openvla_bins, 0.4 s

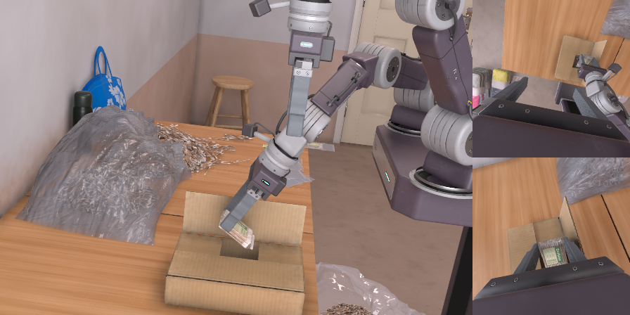R -13 122 1269, -58 74 35, 10 -36 93, 57. L 96 -65 1004, -10 93 34, 9 -33 94, 110. Camera 685, 10 -93 -34

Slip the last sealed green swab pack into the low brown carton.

127 141 136 130 125 136 128 128 128 128 128 128 128 255
